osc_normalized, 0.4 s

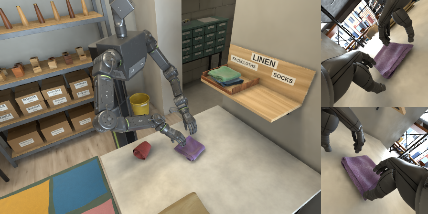R 456 -181 61, 20 8 -98, 98 3 20, 59, tips 12 4 105, 17 75 106, 3 75 105, -11 76 102, -23 76 91. L 483 -69 61, 20 -19 -96, -71 65 -27, 56, tips 12 -5 104, 18 -74 105, 3 -74 105, -11 -75 102, -23 -75 92. Base. Camera 756 -932 907, -38 72 -58, 90 42 -8

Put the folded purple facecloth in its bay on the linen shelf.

[-0.016, -0.013, -0.053, -0.008, 0.002, 0.000, -0.34, 0.000, 0.019, 0.000, 0.000, -0.006, 0.000, 0.000, -0.006, 0.000, 0.000, -0.006, 0.000, 0.000, -0.007, 0.002, 0.035, -0.077, -0.054, 0.015, 0.043, 0.000, -0.41, 0.000, 0.000, 0.000, 0.000, 0.000, 0.000, 0.000, 0.000, 0.000, 0.000, 0.007, 0.000, 0.000, 0.000, 0.000, 0.000, 0.000, 0.000]
